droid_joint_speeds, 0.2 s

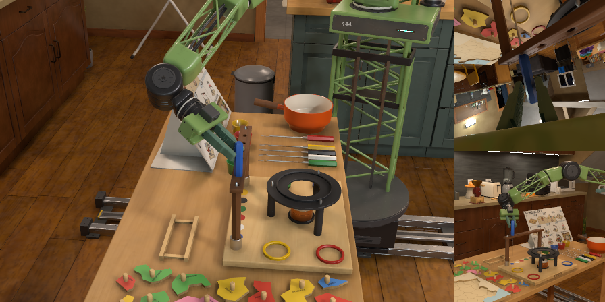R joints 15 75 47 64 78 60, 1162 -75 251, 19 86 -47, -98 21 0, 22. Torso joints 816. Base. Camera 2196 350 885, -80 -35 -49, -40 92 0

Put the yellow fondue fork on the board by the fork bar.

[0.06, -0.05, 0.02, -0.04, 0.04, -0.03, 0.78, 0.000, 0.000, 0.000, 0.00]
